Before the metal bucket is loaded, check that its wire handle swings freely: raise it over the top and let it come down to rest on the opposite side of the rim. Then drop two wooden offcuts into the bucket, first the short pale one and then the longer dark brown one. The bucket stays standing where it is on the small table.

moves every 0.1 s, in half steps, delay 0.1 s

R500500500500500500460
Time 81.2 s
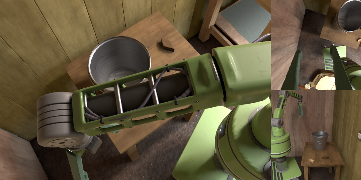C567 R463683279500600500551500586140e558589295

R496508515500500500460
R489518535503502500460
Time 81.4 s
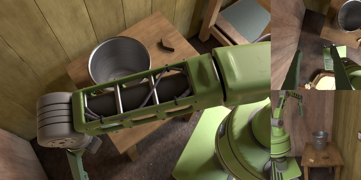C567 R463683279500600500551500586140e558589295

R481530560507504498500
R472540576510506498500
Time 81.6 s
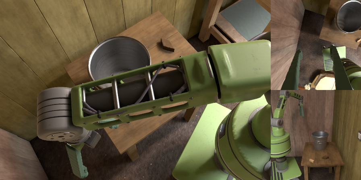C567 R461686284500600501552499585137e557589296

R469550586513506498460
R469552586514508496460
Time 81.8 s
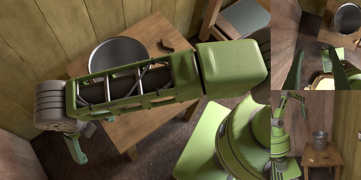C567 R458691293502600505554495584120e553592298

R469552586515508497460
R470552588515508497460
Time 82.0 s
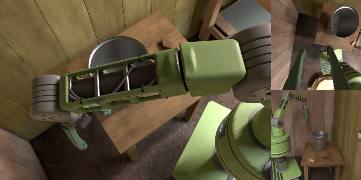C567 R455696303504599510557490582102e547595300

R472552586517508496460
R472554586517508496460
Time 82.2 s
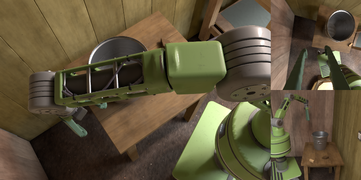C567 R452702313506599515559485579085e542599302

R471556583515508497465
R473554585517508499500
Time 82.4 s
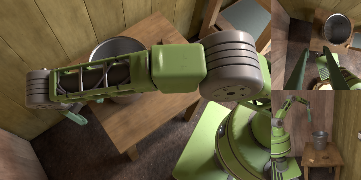C567 R448708322509598520561479576067e536604304

R474556586517508499500
R474558583515508497500
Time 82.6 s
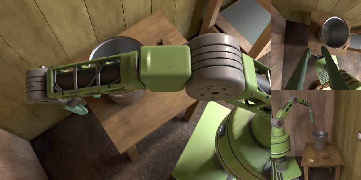C567 R445714332511596525563474573049e531610306

R474558583515506497500
R477560583515506497500
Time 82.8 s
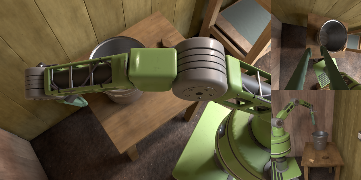C567 R443721341513595530565469569045e526616309

R481562578515506497500
R483564575514506499500
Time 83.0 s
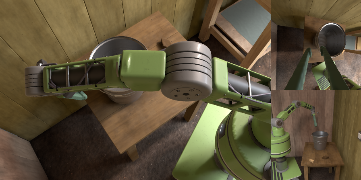C567 R440728350516593534566464566045e521624312

R491556558511504499500
R497544537
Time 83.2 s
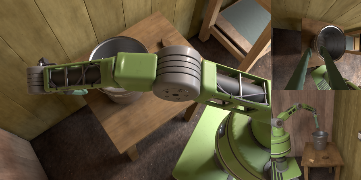C567 R439735358518591538567461563045e517632315

R500526518504500501500
R502510507
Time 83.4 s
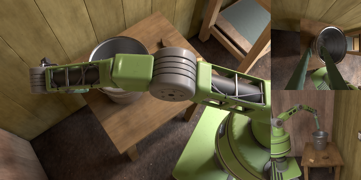C567 R438738361518590539567460562045e515636316

hold
hold
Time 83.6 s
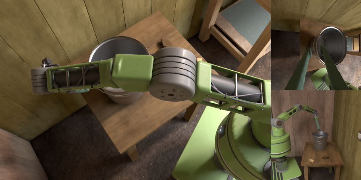C567 R439740362518590540567459561045e515636316

hold
R500502500
R506518505
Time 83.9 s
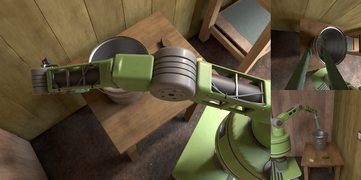C567 R439740362518590540567459561045e515636316

R512536510
R515546513
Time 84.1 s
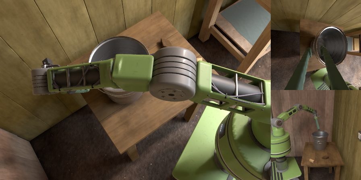C567 R439741362518590540568459561045e515636317

R517548514
R517550514
